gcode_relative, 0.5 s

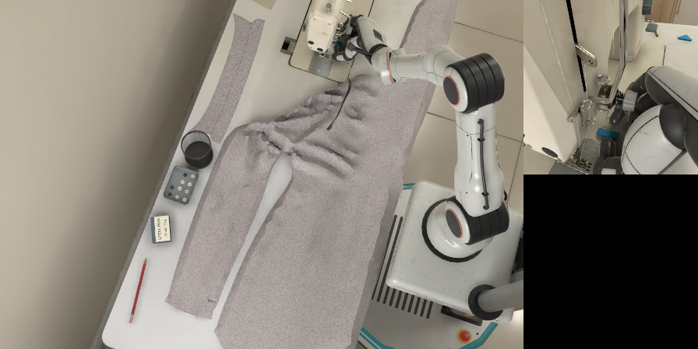R 513 -468 2, 57 3 -82, 5 -100 1, 11, tips 25 44 154, 25 90 156, 9 62 105, -14 57 94, -31 56 84. Camera 434 474 1716, 9 -27 -96, -95 -32 0

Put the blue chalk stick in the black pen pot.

G91 G1 X-0.1 Y0.0 Z1.1 A0.0 B0.0 C0.0 S0.6
M100 (thumb) 1.0 3.3 -1.0
M100 (index) 1.2 -6.8 -0.6
